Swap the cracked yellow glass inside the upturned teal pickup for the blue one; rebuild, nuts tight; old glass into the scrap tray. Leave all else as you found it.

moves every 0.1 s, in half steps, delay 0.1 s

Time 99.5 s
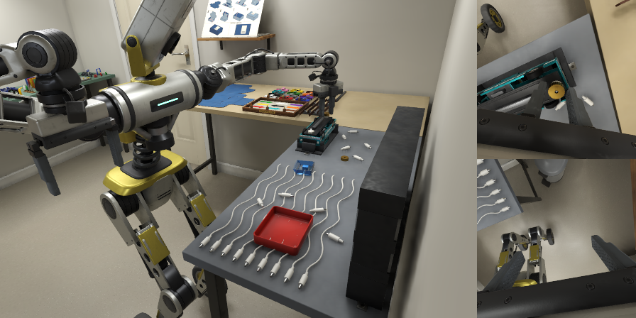C527 R431571369500600500436500423110e361532377 L588612550500600500599500515033e520559574

L500500500500620500500
L500500502500620500500
L500500500500618500500
L500500500500618500500
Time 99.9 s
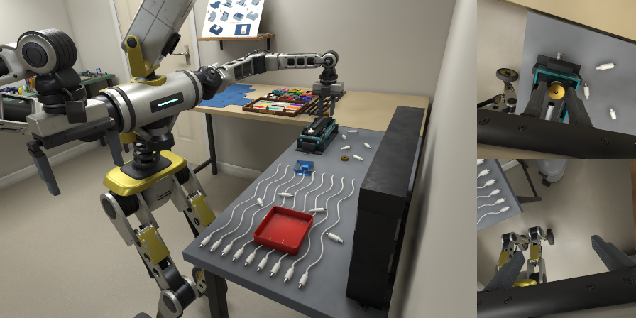C527 R431571369500600500437500423110e361532377 L588612551500600500574500433033e520559574

L500500500500620500500
L500498500500620500500
L500498500500604500487
L500500500500522500500
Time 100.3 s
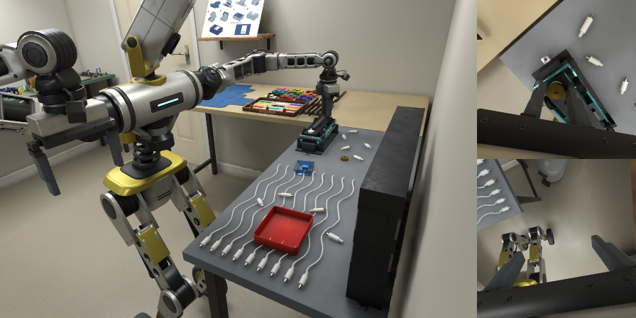C527 R431571369500600500436500423110e361532377 L588612551500600500498500400023e520559574

L500500500500432500500
L500500500500388500500
L500500500500380500496
L500500500500380500500
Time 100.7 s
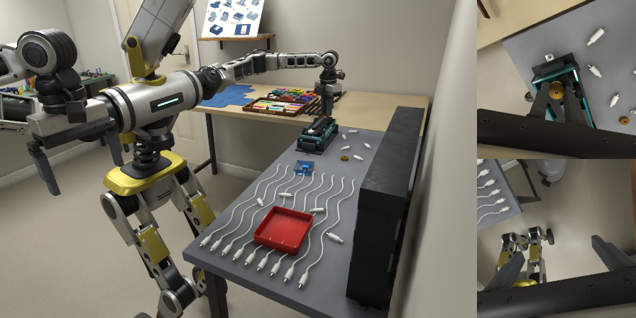C527 R431571369500600500437500423110e361532377 L588612551500600500560500420023e520559574

L500500500500380500500
L500500500500380500500
L500500500500380500500
L500500500500380500500
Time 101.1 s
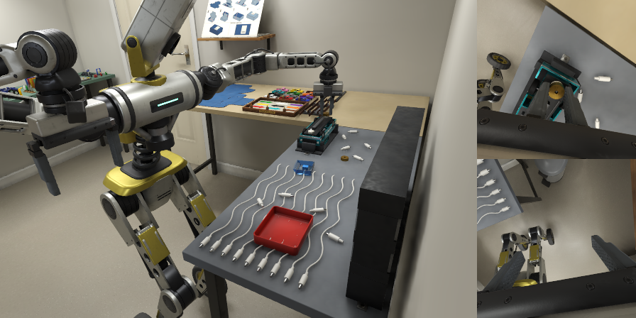C527 R431571369500600500437500423110e361532377 L588611551500600500600500497023e520559574

L500500500500380500500
L500500500500380500500e502506502
L500500500500380500500
L500500500500380500500
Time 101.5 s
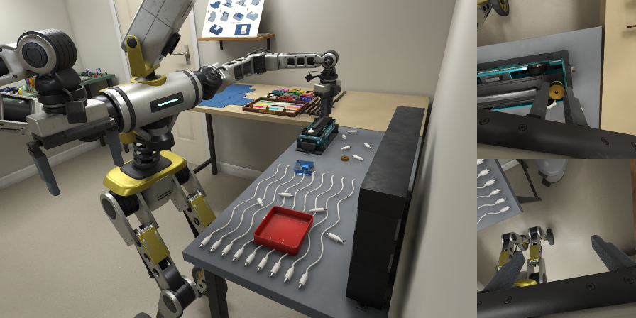C527 R431571369500600500436500423110e361532377 L588611551500600500565500576023e520560574

L500500500500380500500
L500500500500380500500
L502500500500380498500
L502500500500380498500
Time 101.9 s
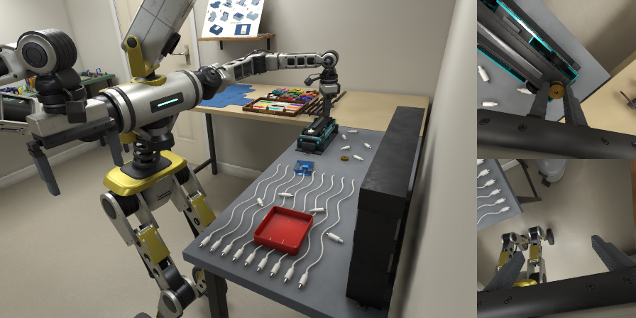C527 R431571369500600500436500423110e361532377 L588611550500600500482500598023e520559574

L500500500500380500500
L500500500500380500500
L500500500500380500500
L500500500500382500500
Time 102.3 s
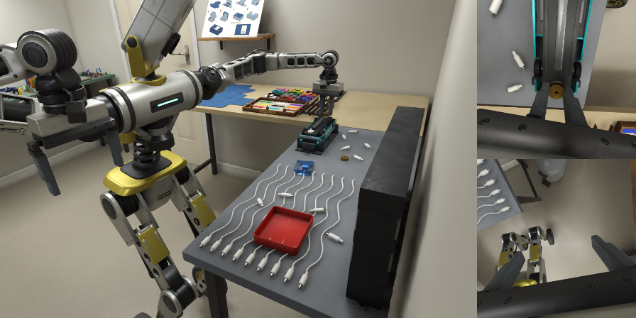C527 R431571369500600500436500423110e361532377 L588611550500600500412500548023e520559574

L500500500500380500500
L500500500500380500500
L500500500500380498500
L500500500500380498500
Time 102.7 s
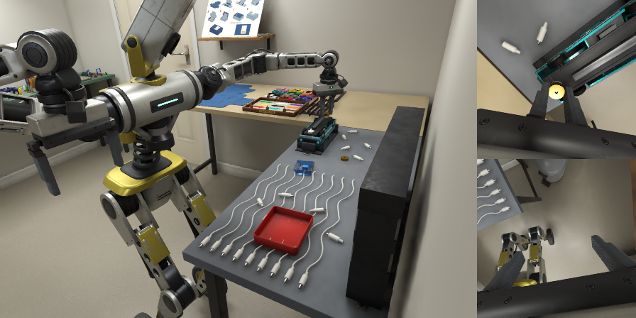C527 R431571369500600500436500423110e361532377 L588611550500600500408500462023e520559574

L500500500500388500500
L500500500500430500500
hold
L500500500500496500500
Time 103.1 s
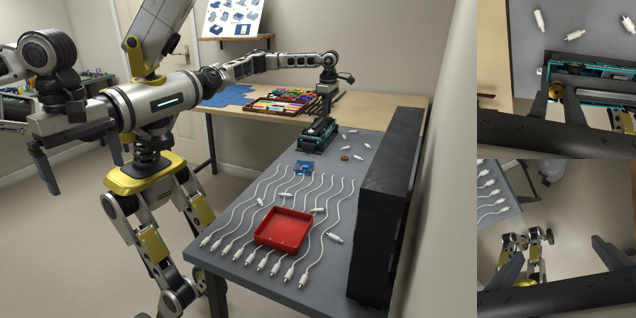C527 R431571369500600500436500423110e361532377 L588611551500600500440501420023e520559574

hold
hold
L500500500500550500510
L500500500500600500500
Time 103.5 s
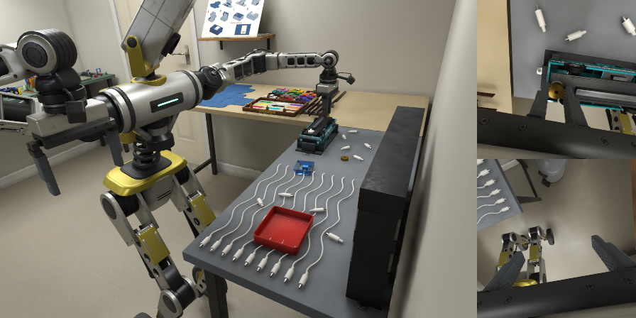C527 R431571369500600500436500423110e361532377 L588611550500600500430500429031e520559574

L500500500500618500500
L500500500500620500500
L500500500500620500500
L500500500500620500500
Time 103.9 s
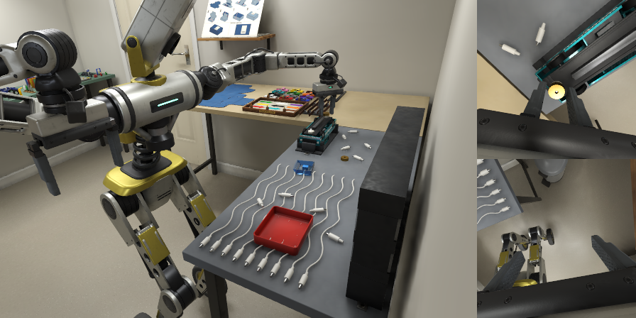C527 R431571369500600500436500423110e361532377 L588611550500600500400500510033e519558574

L500500500500618500500
L500500500500618500500
L500500500500620500500
L500500500500620500500
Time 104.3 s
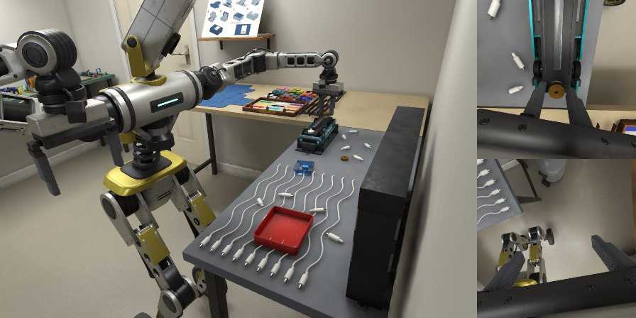C527 R431571369500600500436500423110e361532377 L588611551500600500445500583033e520558574

L500500500500620500500
L500500500502620500500
L500500500502620500500
L500502500500620500500
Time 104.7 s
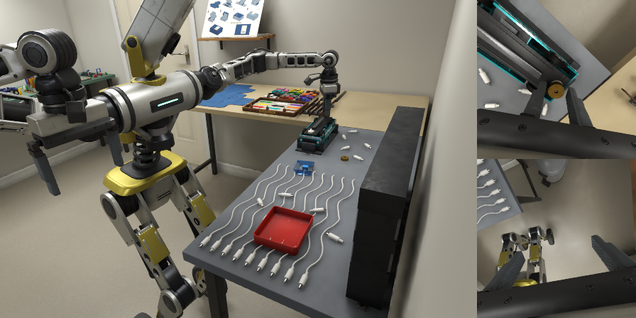C527 R431571369500600500436500423110e361532377 L588611551500600501530499595033e520558574

L500502500500620500500
L500500500500620500500
L500498500500620500500
L500500500500618500500
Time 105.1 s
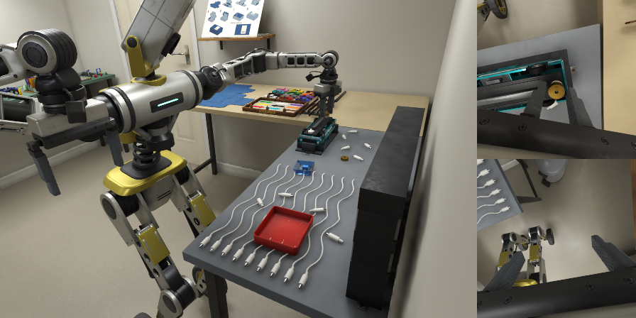C527 R431571369500600500436500423110e361532377 L588611551500600500593500536033e520558574

L500500500500618500500
L500500500500620500500
L500500500500620500500
L500500500500620500500
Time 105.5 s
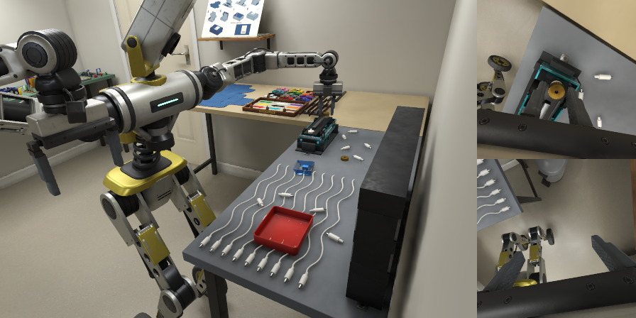C527 R431571369500600500436500423110e361532377 L588611551500600500587500451033e519558574

L500500500500620500500e502510502
L500500500500620500500
L500500500500620500500
L500500500502602500486
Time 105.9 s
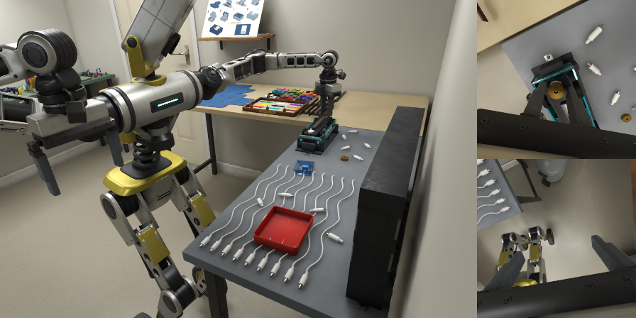C527 R431571369500600500437500423110e361532377 L588612551500600500516500401033e519559574

L500500500502520500500
L500500500500432500500
L500500500500390500500
L500500500500380500500
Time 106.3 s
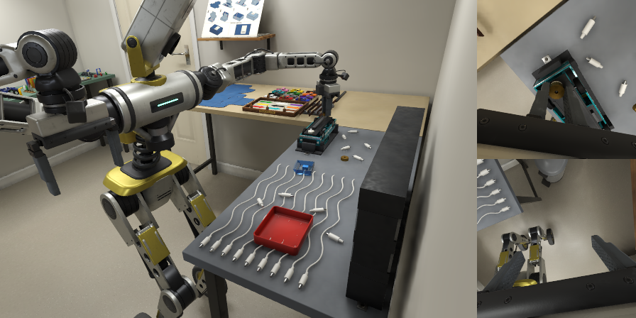C527 R431571369500600500436500423110e361532377 L588611551500600500541500409023e519559574

L500500500500380500500
L500500500498380500500
L500500500498380500500
L500500500500380500500
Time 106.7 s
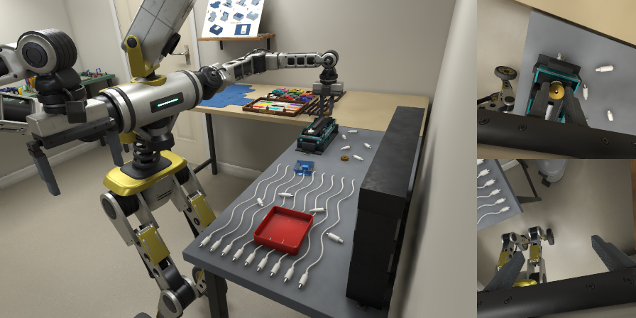C527 R431571369500600500436500423110e361532377 L588611551500600500597500475023e520559574

L500500500500380500500
L500500500500380500500
L500500500500380500500
L500500500500380500500
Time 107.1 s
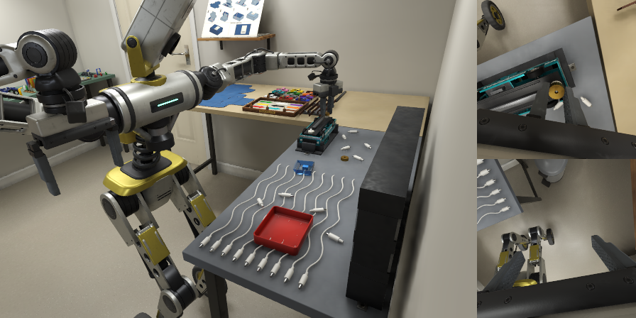C527 R431571369500600500436500423110e361532377 L588611551500600500580500560023e520559574

L500500500500380500500
L500500500500380500500
L500500500500380500500
L500500500500380500500
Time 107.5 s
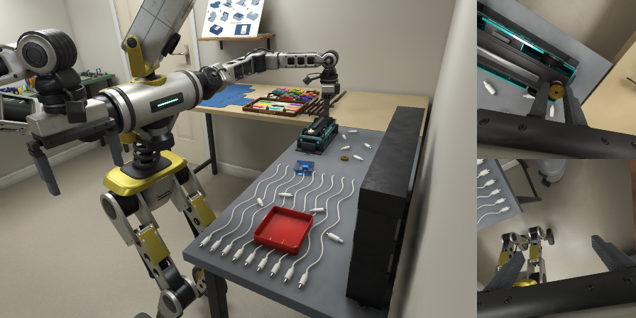C527 R431571369500600500436500423110e361532377 L588611551500600500504500600023e520558574

L500500500500380500500
L500500500500380500500
L500500500500380500500
L500500500500382500500
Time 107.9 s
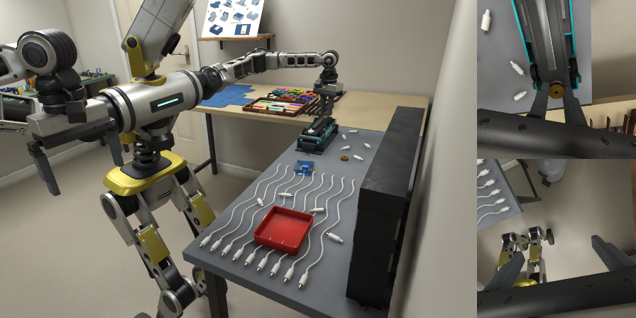C527 R431571369500600500436500423110e361532377 L588611551500600500425500566023e520558574

L500500500500382500500
L500500500500380500500e500506502
L500500500500380500500
L500500500500380500500
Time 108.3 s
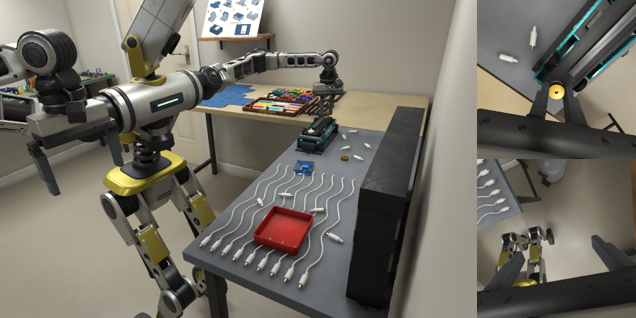C527 R431571369500600500437500423110e361532377 L588611551500600500401500483023e520559574

L500500500500380500500
L500500500500396500510
L500500500500478500500
L500500500500568500500
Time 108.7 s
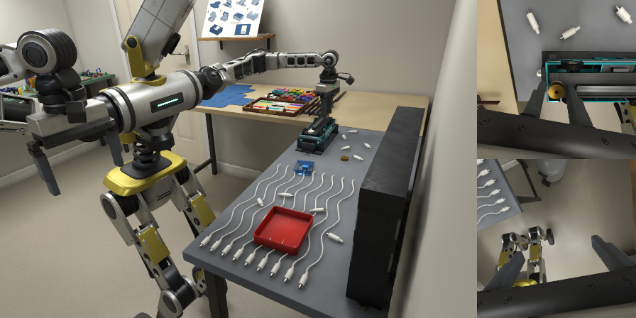C527 R431571369500600500436500423110e361532377 L588611551500600500428500431033e520559574

L500500500500612500500
L500500500500620500500
L500500500500620500500
L500500500500620500500
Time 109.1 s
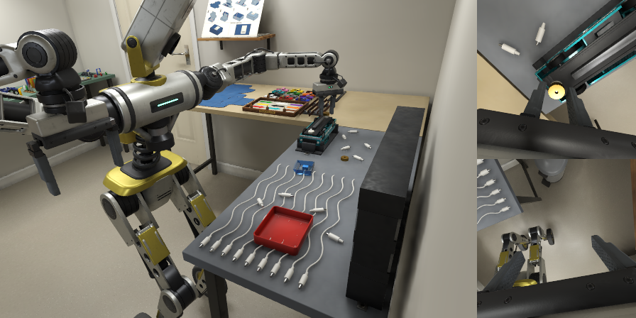C527 R431571369500600500436500423110e361532377 L588611551500600500400500509033e520558574

L500500500500620500500
L500500500500620500500
L500500500500620500500
L500500498500620498500
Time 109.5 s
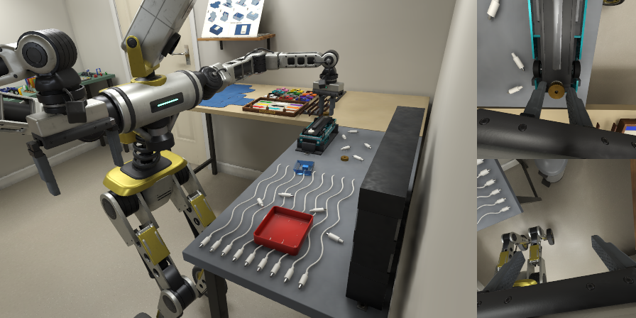C527 R431571369500600500436500423110e361532377 L588611551500600500445500583033e520558574

L500500498500618498500
L500500500500618500500
L502500502500620500500
L500500500500620500500
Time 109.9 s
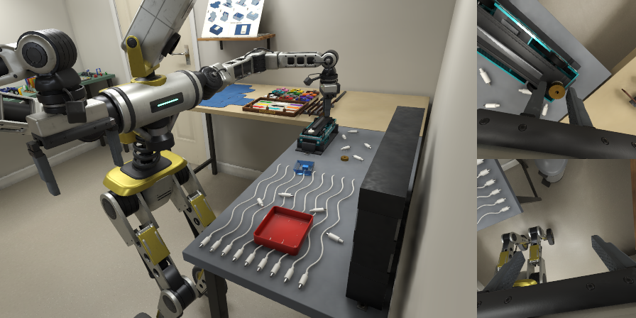C527 R431571369500600500436500423110e361532377 L588611551500600500530500595033e520558574

L500500500500620500500
L500500500500620500500
L500500500500620500500
L500500500500620500500e500506502
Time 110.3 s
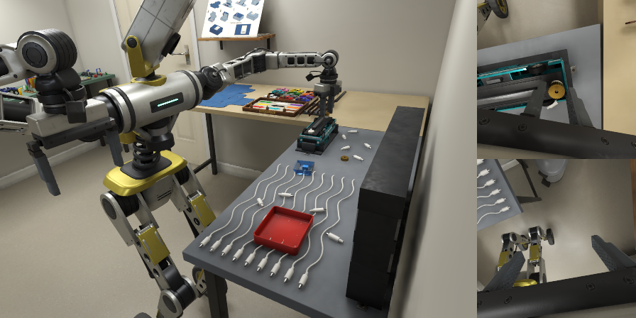C527 R431571369500600500436500423110e361532377 L588611550500600500593500536033e520558574

L500500500500620500500
L500500500500620500500
L500500500502618500500
L500500500500618500500
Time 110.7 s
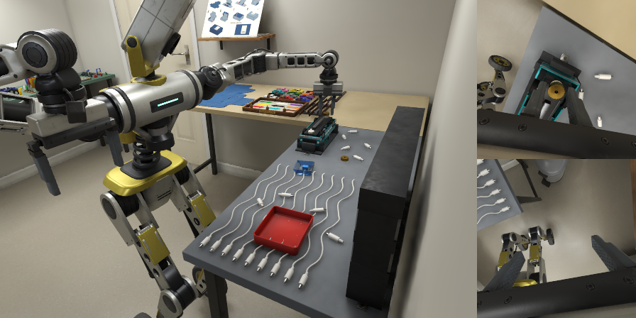C527 R431571369500600500436500423110e361532377 L588611551500600500587500451033e520559574

L500500500500620500500
L500500502500620500500
L500500500500620500500
L500500500500612500500
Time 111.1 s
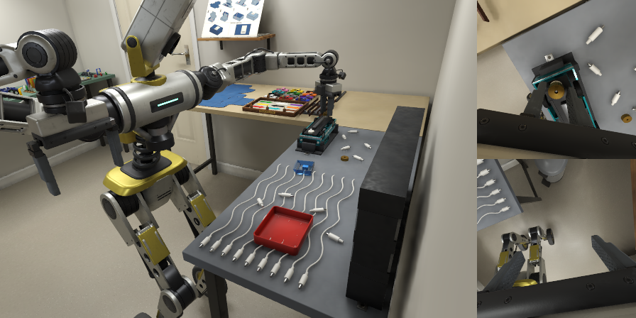C527 R431571369500600500436500423110e361532377 L588611551500600500516500401033e520558574

L500500500500570500500
L500500500500526500500
hold
hold
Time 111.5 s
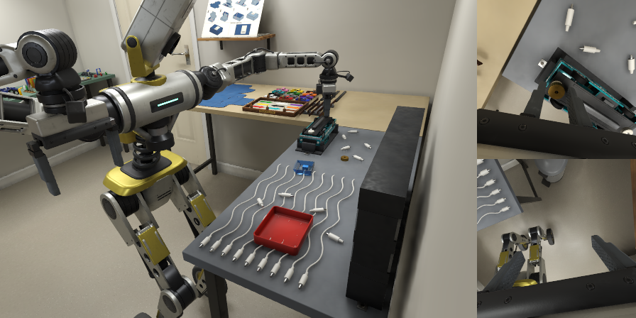C527 R431571369500600500436500423110e361532377 L588611551500600500484500401033e520558574

L500500500500450500486
L500500500500400500500
L500500500500382500500
L500500500500380500500
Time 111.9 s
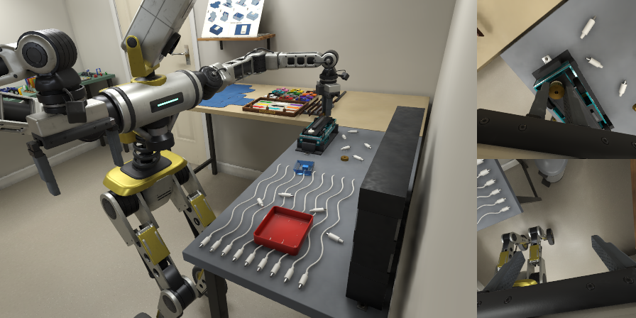C527 R431571369500600500437500423110e361532377 L588611551500600500541500409024e520558574

L500500498500380500500
L500500498500380500500
L500500498500380500500
L500500500500380500500
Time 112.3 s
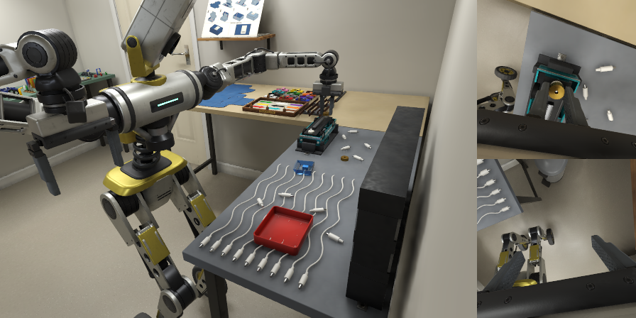C527 R431571369500600500437500423110e361532377 L588611551500600500597500475024e520558574

L500500500500380500500e500506502
L500500500500380500500
L500500500500380498500
L500500500500380498500
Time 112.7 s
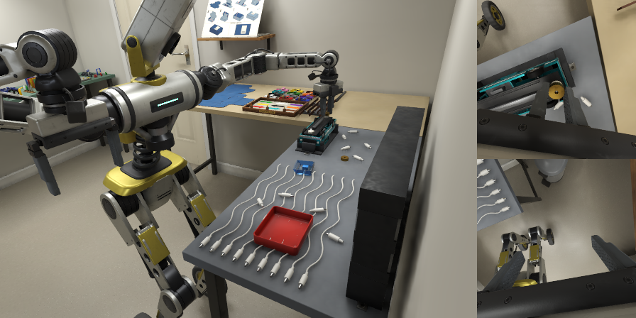C527 R431571369500600500436500423110e361532377 L588611551500600500580500560024e520559574

L500500500500380500500
L500500500500380500500
L500500500500380500500
L500500500500380500500
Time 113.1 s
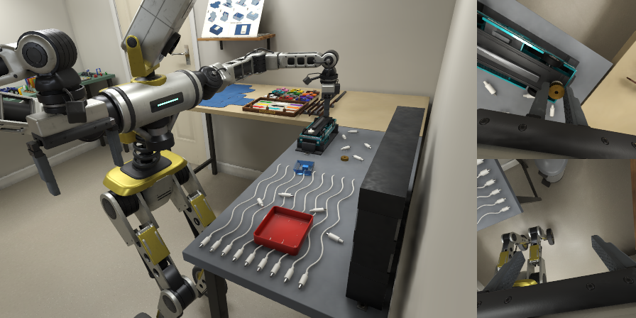C527 R431571369500600500436500423110e361532377 L588611550500600500504500600024e520558574

L500500500500380500500
L500500500500380500500
L500500500500380500500
L500500500500380500500
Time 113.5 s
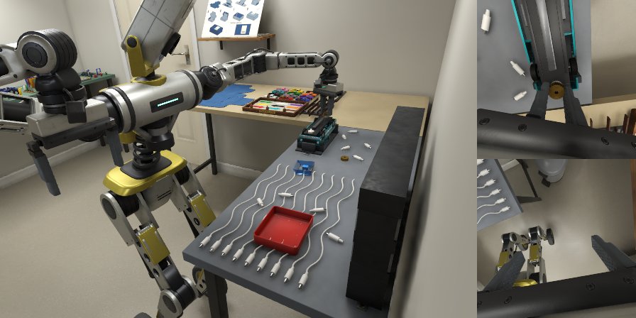C527 R431571369500600500436500423110e361532377 L588611550500600500425500566024e520558574

L500500500500380498500
L500500500500380498500
L500498500500382500500
L500498500498382500500
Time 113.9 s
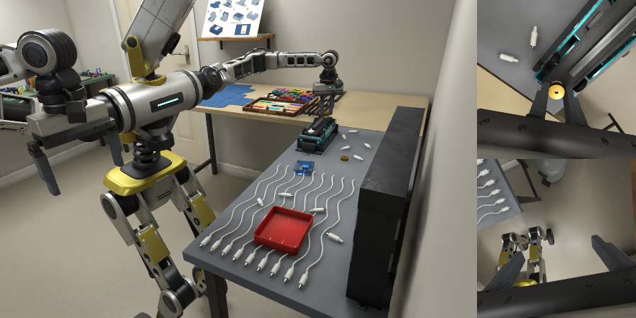C527 R431571369500600500436500423110e361532377 L588611550500600500401500483024e520558574

L500500500498380500500e500506502
L500500500500396500510
L500500500500478500509
L500500500500568500500
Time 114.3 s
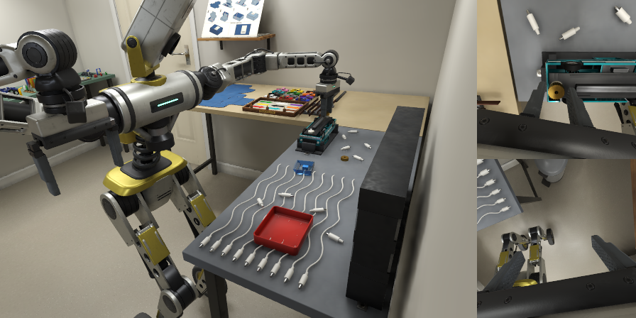C527 R431571369500600500437500423110e361532377 L588611550500600500428500431032e520559574

L500500500500612500500
L500500500500620500500
L500500500500620500500
L500500500500620500500
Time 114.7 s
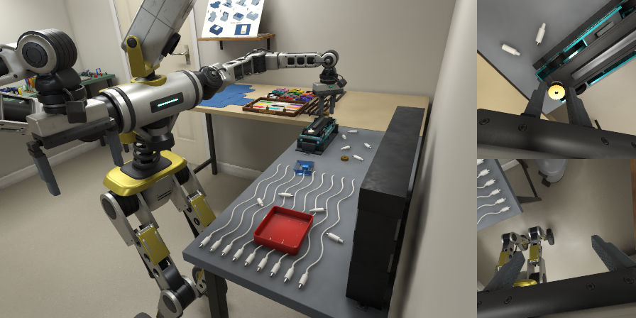C527 R431571369500600500436500423110e361532377 L588611551500600500400500509032e520559574

L500500500502620500500
L500500500502618500500
L500500500500618500500
L500500500500620500500
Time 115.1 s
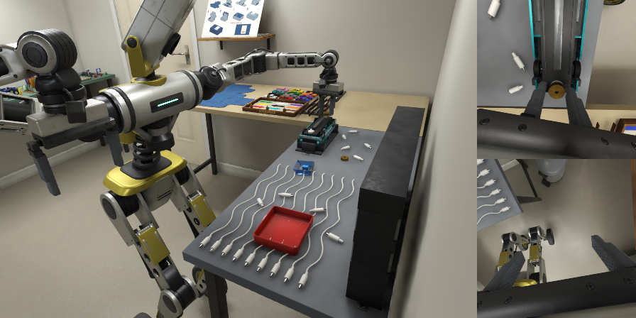C527 R431571369500600500436500423110e361532377 L588611550500600500444500583032e520559574

L500500500500620500500
L500500500500620500500
L500500500500620500500
L500500500500620500500
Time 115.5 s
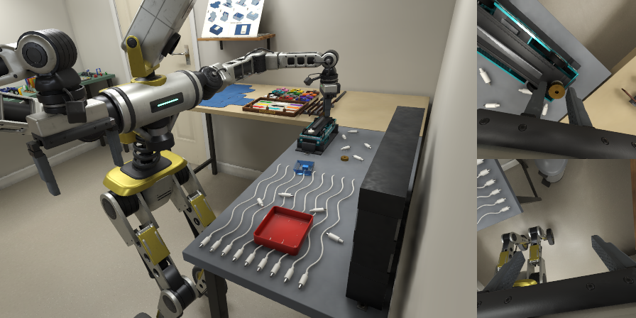C527 R431571369500600500436500423110e361532377 L588611551500600500530500595032e520558574

L500500500500620500500
L500500500500620500500
L500500500500620500500
L500500500500620500500
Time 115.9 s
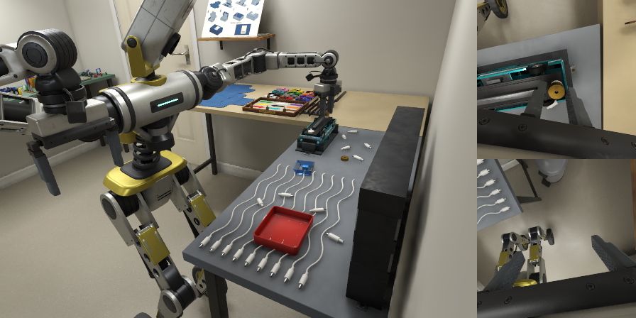C527 R431571369500600500436500423110e361532377 L588611551500600500593500536032e520558574

L500500500500618500500
L500500500500618500500
L500500500500620500500
L500500500500620500500
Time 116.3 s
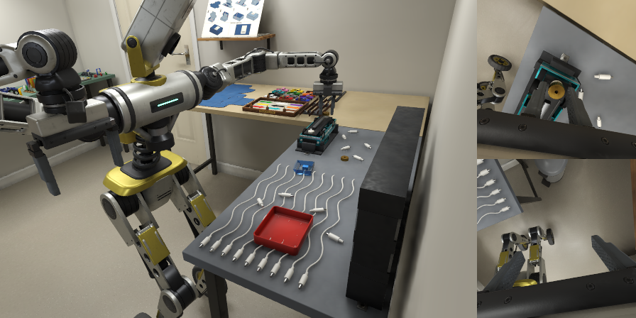C527 R431571369500600500436500423110e361532377 L588611550500600500587500451032e520558574

L500500500500620500500e500506502
L500500500500620500500
L500500500500620500500
L500500500502604500487
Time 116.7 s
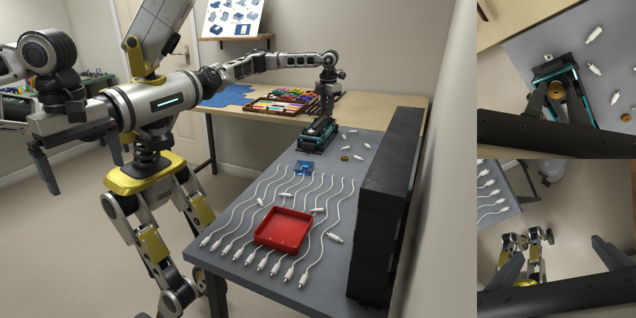C527 R431571369500600500436500423110e361532377 L588611551500600500516500401032e520559574

L500498500500520500500
L500500500500432500500
L500500500500388500500
L500500500500380500500
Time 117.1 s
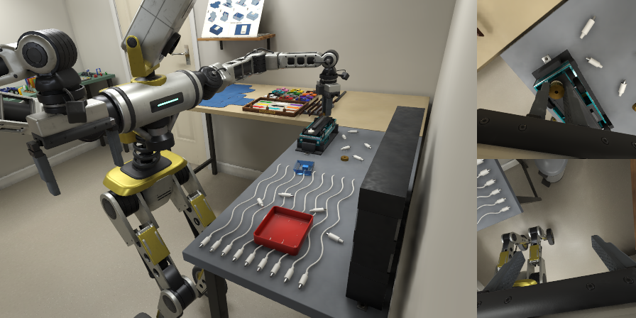C527 R431571369500600500436500423110e361532377 L588611551500600500541500409023e520559574

L500500500500380500500
L500500500500380500500
L500500500500380500500
L500500500500380500500
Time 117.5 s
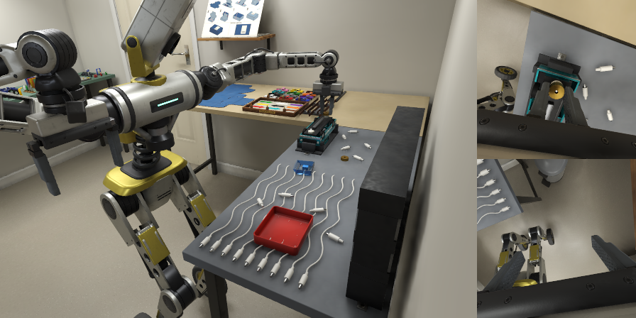C527 R431571369500600500436500423110e361532377 L588611551500600500597500475023e520558574

L500500500500380500500
L500500500500380500500
L500500500500380500500
L500500500500380498500
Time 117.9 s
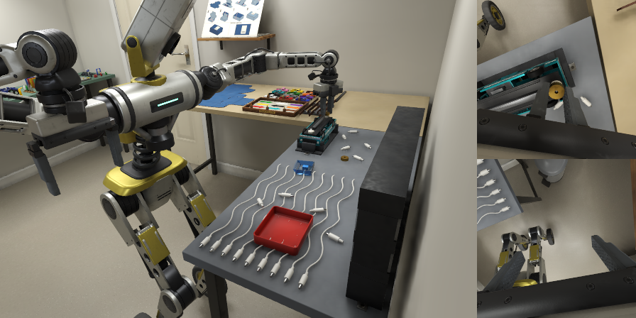C527 R431571369500600500436500423110e361532377 L588611551500600500580500560023e520558574

L500500500500380498500
L500500500500382500500e502504500
L500500500500382500500
L500500500500380500500
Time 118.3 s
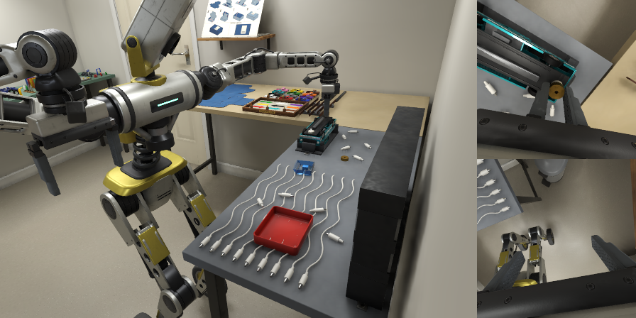C527 R431571369500600500437500423110e361532377 L588611551500600500505500600023e520558574

L500500500500380500500
L500500500500380500500
L500500500500380500500
L500500500500380500500
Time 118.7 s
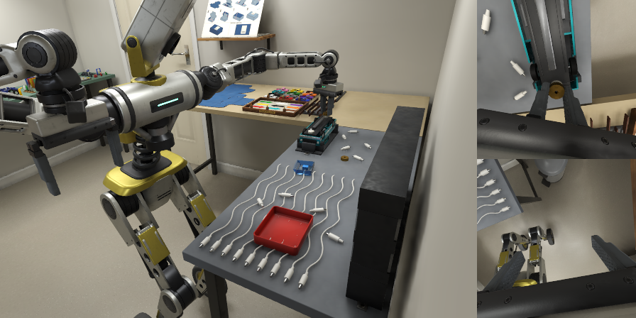C527 R431571369500600500436500423110e361532377 L588611551500600500425500566023e520558574

L500500500500380500500
L500500500500380500500
L500500500500380500500
L500500500500380500500e498506502
